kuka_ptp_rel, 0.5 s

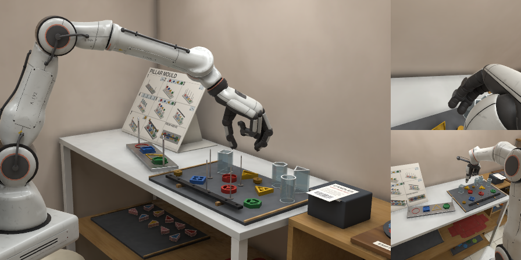R joints 40 15 94 -29 41 30, 573 -447 919, 13 3 -99, 40 -91 3, 51, tips 22 30 177, 34 102 178, 9 103 178, -14 57 94, -30 55 85. Torso joints 339. Base. Camera -880 -1125 1350, 84 49 -24, 51 -86 0

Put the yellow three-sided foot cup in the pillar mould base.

PTP_REL {A1 0.34, A2 3.57, A3 1.90, A4 -3.22, A5 -4.61, A6 8.18}
